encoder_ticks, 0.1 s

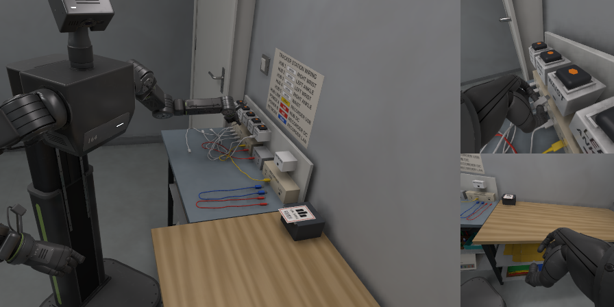R joints -53 41 45 131 95 -64 -9, 270 -316 181, -13 51 -85, 97 26 0, 14, tips 14 20 90, 14 58 91, 6 36 62, -8 34 55, -18 33 50. L joints -20 45 42 79 6 -71 114, 261 773 120, 43 35 -83, 68 -73 4, 2, tips 16 -28 90, 15 -48 92, 5 -38 53, -8 -37 46, -19 -36 43. Torso joints 781. Base. Camera 802 -714 843, -31 81 -49, 91 41 10
1449,2517,2558,3542,3132,1316,1945,14,14,20,90,14,58,91,6,36,62,-8,34,55,-18,33,50,1820,2565,2526,2952,2115,1238,3348,2,16,-28,90,15,-48,92,5,-38,53,-8,-37,46,-19,-36,43,781,0,0,2048

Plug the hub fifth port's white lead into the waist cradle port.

1449,2517,2558,3542,3132,1316,1945,14,14,20,90,14,58,91,6,36,61,-8,34,55,-18,33,50,1820,2568,2524,2943,2125,1249,3336,0,18,-40,83,17,-38,86,5,-38,53,-9,-37,47,-19,-36,43,781,0,0,2048
